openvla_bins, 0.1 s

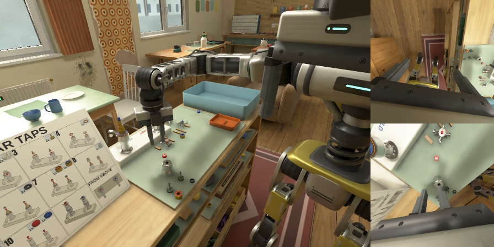R -95 54 643, 3 87 50, 94 -20 28, 26. L 156 1 233, 3 87 50, -63 -37 68, 110. Base. Camera 513, -4 -87 -50

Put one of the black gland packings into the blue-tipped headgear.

142 140 126 127 109 117 59 128 128 128 128 128 128 255 128 128 128
